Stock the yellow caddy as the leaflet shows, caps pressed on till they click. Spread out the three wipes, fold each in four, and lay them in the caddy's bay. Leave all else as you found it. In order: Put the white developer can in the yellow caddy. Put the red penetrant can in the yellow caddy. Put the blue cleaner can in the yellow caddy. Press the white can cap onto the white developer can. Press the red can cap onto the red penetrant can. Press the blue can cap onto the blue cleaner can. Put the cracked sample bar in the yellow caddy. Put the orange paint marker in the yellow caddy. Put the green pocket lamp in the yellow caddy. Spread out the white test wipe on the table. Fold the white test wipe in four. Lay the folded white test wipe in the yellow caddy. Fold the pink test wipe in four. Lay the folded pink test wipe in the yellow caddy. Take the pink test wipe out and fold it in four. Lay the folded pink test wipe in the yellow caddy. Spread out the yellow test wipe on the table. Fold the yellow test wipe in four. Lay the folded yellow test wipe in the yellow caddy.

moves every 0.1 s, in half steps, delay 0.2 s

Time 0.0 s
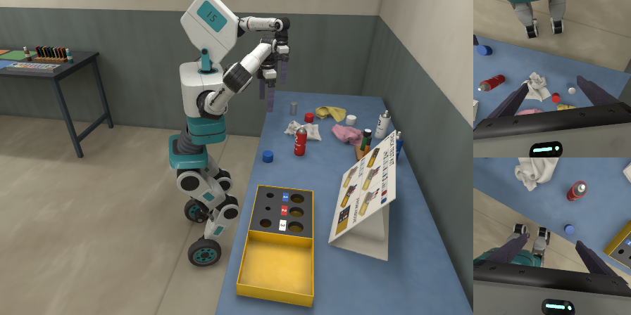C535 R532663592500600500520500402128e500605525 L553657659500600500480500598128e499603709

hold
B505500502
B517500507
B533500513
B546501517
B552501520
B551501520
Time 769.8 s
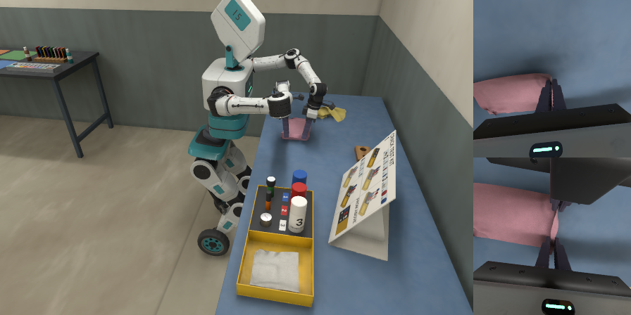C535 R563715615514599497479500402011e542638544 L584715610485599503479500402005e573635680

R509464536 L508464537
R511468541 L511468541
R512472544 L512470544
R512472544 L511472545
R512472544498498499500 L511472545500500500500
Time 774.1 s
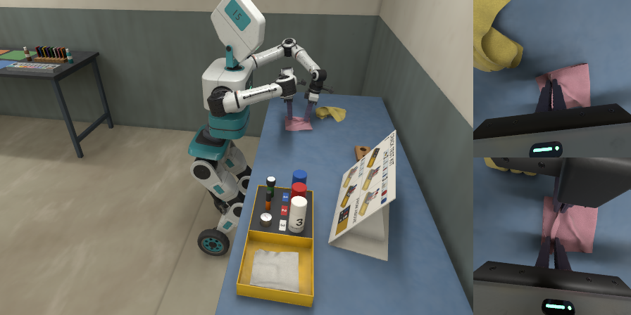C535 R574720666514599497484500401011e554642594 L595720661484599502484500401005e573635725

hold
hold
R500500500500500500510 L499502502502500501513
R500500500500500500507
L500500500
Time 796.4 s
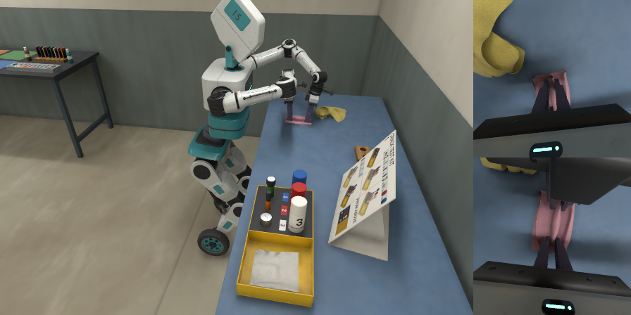C535 R575723668512599498480501402014e554645596 L597723663485599504480501402014e574637725

R501508498499500502493 L499506502499500502493
R500508500499500502495
R500508500500500500495
hold
hold
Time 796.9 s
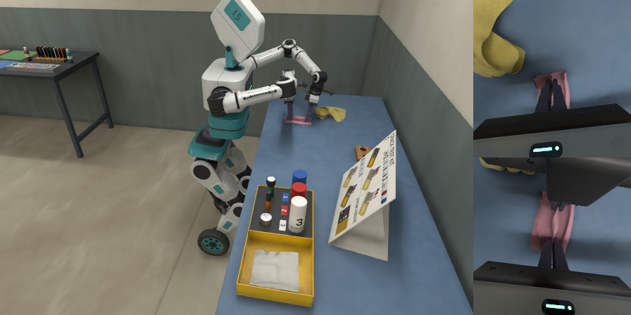C535 R575723667512599498480500402004e554645596 L597723663485599503480500402006e574637725

hold
R498508499499500502490
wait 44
R499506502 L500504500
R499504502 L500500500
R500498500 L500496500
R498494499500500500500 L500490500
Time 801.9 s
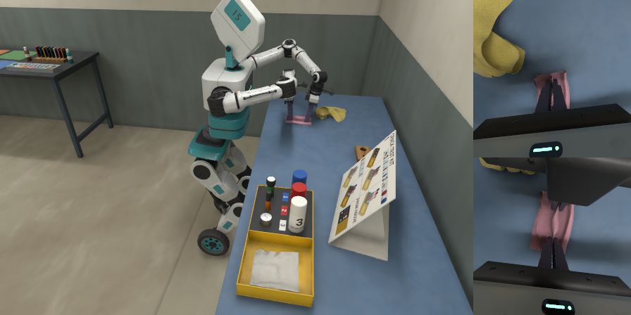C535 R575723667512599498480500402004e554645596 L597723663484599503480500402006e574637725

R498488499 L500486500
R500484500 L500484500500500500495
R500482500 L500482500
R500480500 L500480500
R499476497500498500500 L501476498
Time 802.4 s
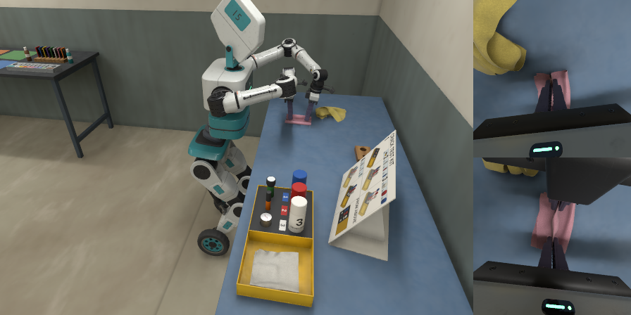C535 R575719667512599498480500402004e554643596 L597719663484599503480500402006e573636726

R499472497 L499472497500498500500
R499470497 L499470497
R499468497500498500500 L499468497
R500468496 L499468497500498500500
R499468495 L499468497
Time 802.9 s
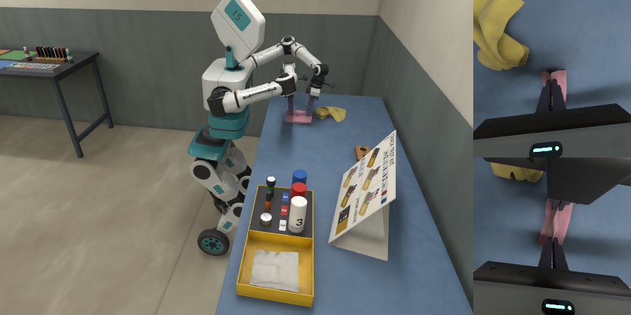C535 R575711667512599498481500402004e553639594 L597711662484599503481500402004e572632726

R499472497 L501472498
R499478497498498499500 L501476498e495484497
R498484499 L500484500500498500500
R500490500 L500492500
R500496500 L500496500
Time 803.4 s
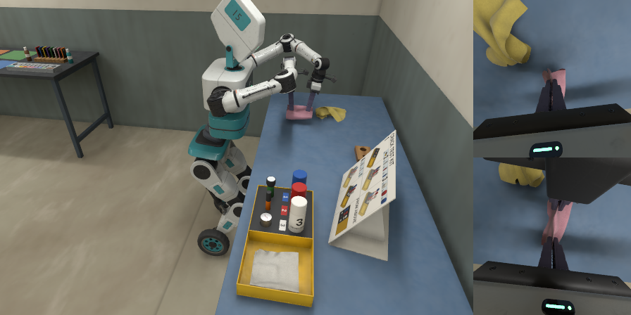C535 R574704666512599498482500402004e552635594 L596704662484599503482500402004e571629725

hold
hold
hold
hold
R500494496502498501500 L502496497500498500500
R502486489502496501500 L502488492500496500500
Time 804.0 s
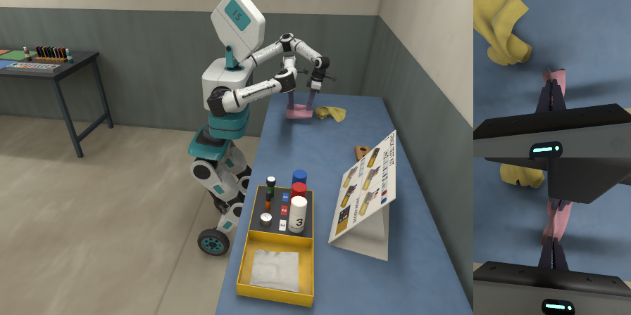C535 R574704666512599498482500402004e552635594 L596703662484599503483500402004e571628725

R505476480500492500500 L505474487500492500500
R506468474498488499500 L507466483500490500500
R507462472499486502500 L507462481500488500500
R509458468499486502500 L508460479500486500500
R510460467500486500500 L510460478500484500500
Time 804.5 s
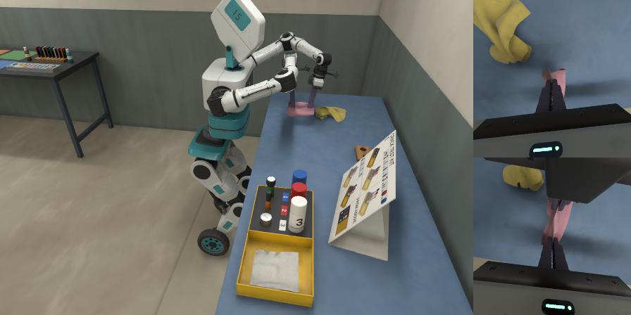C535 R576696660512599499491500400004e552632587 L598696658484599501491500400004e571626722

R508466466500484500500 L510464478500484500500
R512474463500482500500 L510472476500482500500
R516480461500480500500 L512480475501480498500
R517486459498478499500 L512486475500478500500
R517488459498478499500 L511488477500478500500
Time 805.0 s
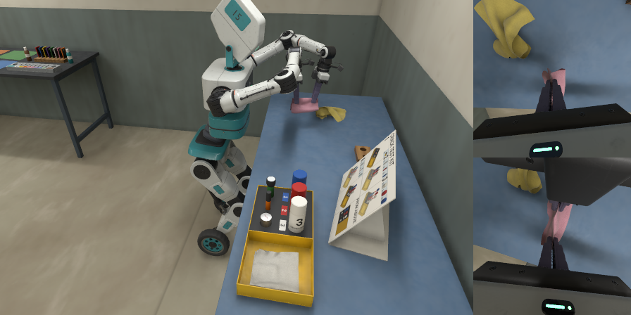C535 R579688650512599502507501400004e551630578 L601687652485599499507500400004e571622716

R519488460499480502500 L511490477500478500500
R519490460499480502500 L512490475500478500500
R517490459500478500500 L512490475500480500500
R517488459500478500500 L512490475500480500500
R517488459500478500500 L512488475500478500500
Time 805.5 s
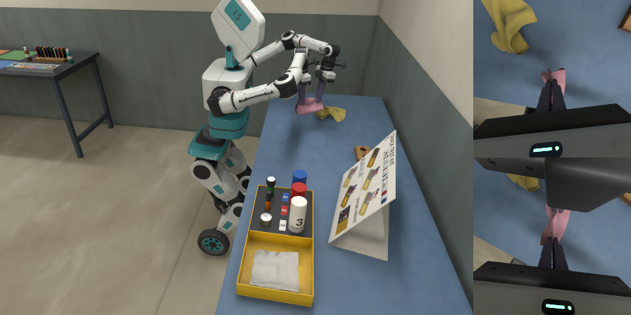C535 R584685639511599504528500404004e550632568 L604684645485599496528500404004e571622709

R519490460500478500500 L512488475500476500500
R520490458498478499500 L512488475498478499500
R518488457498478499500 L511490474499478497500
R517488459500478500500 L512490475501478498500
R516490461500480500500 L512490475500480500500
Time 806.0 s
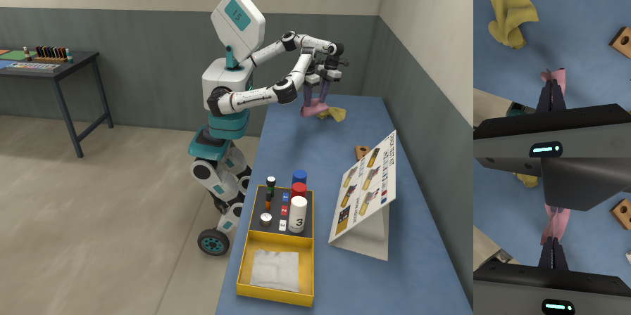C535 R589681628511599506548500412004e548633559 L608681638486599492547500412004e571621702

R517490463500482500500 L511490477500480500500
R514492469500484500500 L511492481500482500500
R508494479500488500500 L507494488500488500500
R504496489498494499500 L504498493500494500500
R503498495498498499500
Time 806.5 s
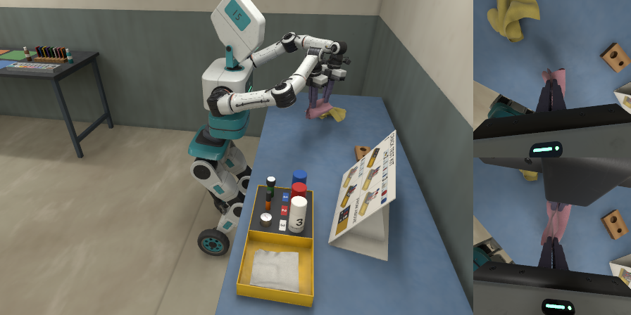C535 R593679619509599508561501421004e546634554 L610679632487599491561500421004e571621696

hold
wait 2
L500498500 B500500498
B500500494
B500500488
B500500481
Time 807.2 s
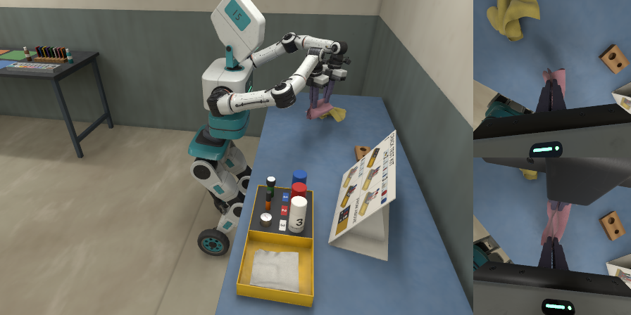C535 R593679618510599507562500421004e545634553 L611679631488599491562500421004e571621695

B500500474
R498500499 B500500468
L501500498 B500500462
B500500457
B500500451
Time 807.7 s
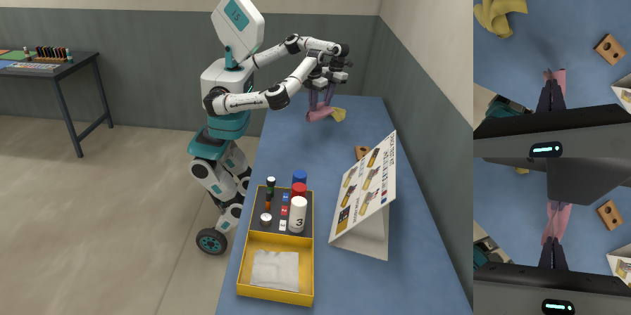C535 R590679607511599506554500416004e535634547 L609679619487599492554500416004e576621684

R498500499 L500500500 B500500446
B500500441
R499500497 L498500499 B500500437
B500500433
B500500429
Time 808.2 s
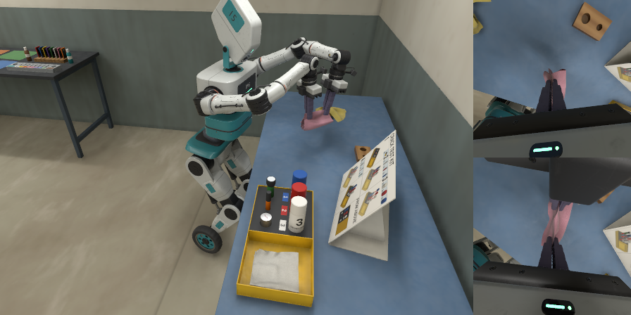C535 R580679585512599504536500407004e512634537 L600679593485599495536500407004e582621662

B500500425
B500500422
B500500421
B500500419
B500500418
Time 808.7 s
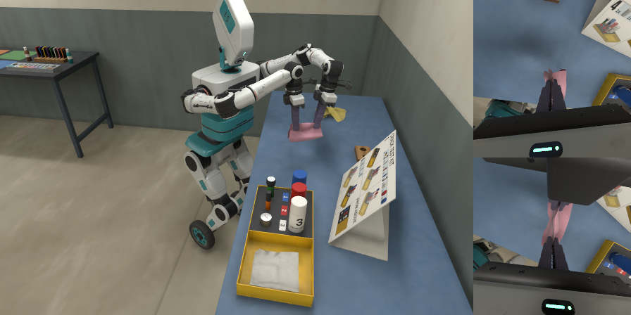C535 R558679559512599501508500400004e480634531 L580679560485599499508501400004e582621632

B500500417
B500500416
B500500416
B500500418
B500500419
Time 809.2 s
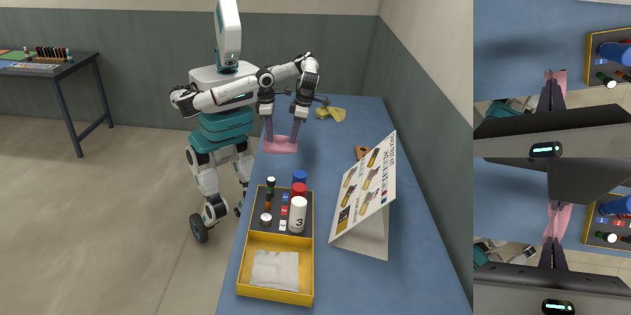C535 R527679538512599497476500403004e443634537 L548679533485599504476501403004e572621600

B500500421
B500500423
B500500426
B500500429
B500500433
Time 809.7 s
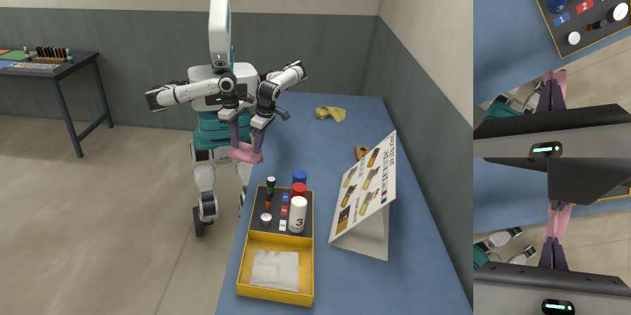C535 R492679528511599493448500415004e413634552 L511679517487599509448501415004e554621574

B500500438
B500500442
B500500446
B500500452
R502500501 B500500458
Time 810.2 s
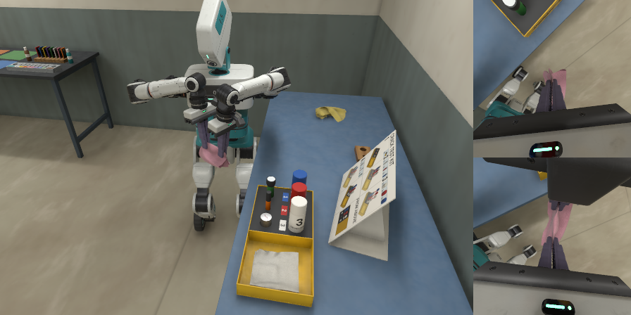C535 R463679528509599491429500430004e393634570 L479679513490599511429501430004e535621558

B500500463
L503500499 B500500469
B500500475
B500500482
B500500488
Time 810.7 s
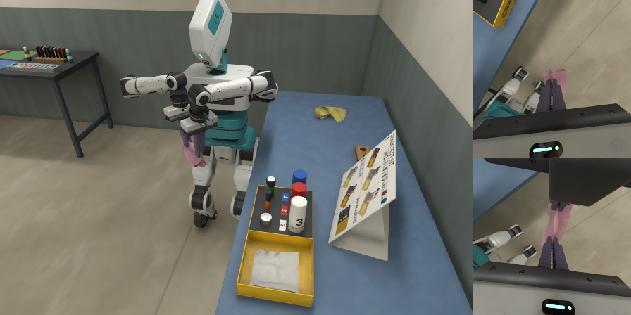C535 R446679532507599490419500441004e383634582 L459679514491599513419500441004e524621551

R501500498
B504500499
L503500499 B511500500
B521500500
B530500500
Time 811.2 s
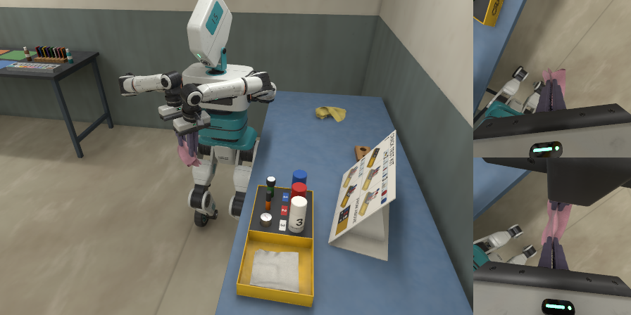C535 R443678532507599490418500443004e382634582 L456678514491599513418500443004e521621548

B539500500
B547500500
B553500500
B558500500
B562500500
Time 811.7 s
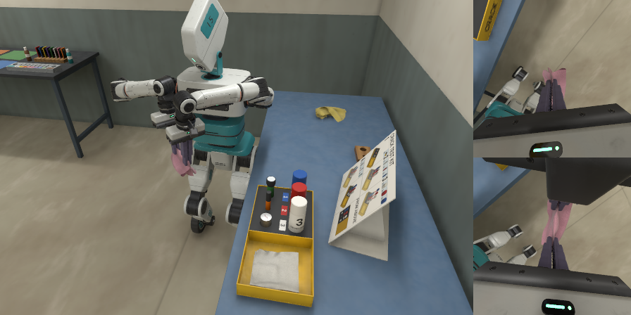C535 R438678515507599490418500443004e377634566 L451678497491599513418500443004e517621532

B565500500
B567500501
B568500501
B567500500
B565500500
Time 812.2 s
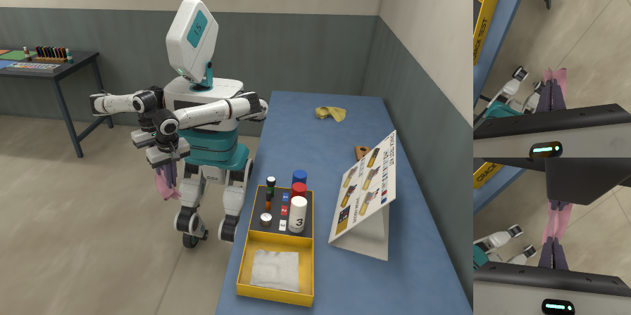C535 R428679478507599490418500443004e366634525 L441679460491599513418500443004e506621492

B561500500
B556500500
B550500500
B543500500
B535500500
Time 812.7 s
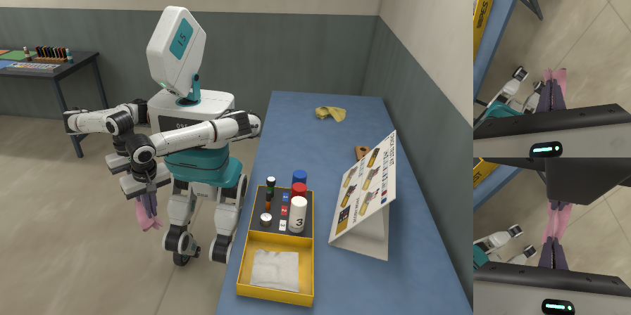C535 R419679445507599490418500443004e358634494 L432679427491599513418500443004e497621460

B527500500
B518500500
B508500500
B502500504
B503500513
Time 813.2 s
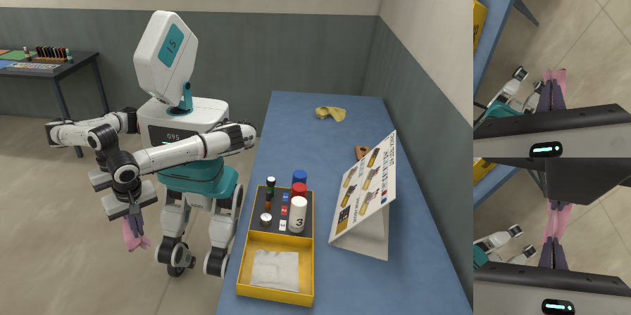C535 R415679430507599490418500443004e354634482 L428679412492599513418501443004e494621448

R502500501500500500500 B506500524
B510500535
B513501545
R503500499 L503500499 B515501555
B517501562
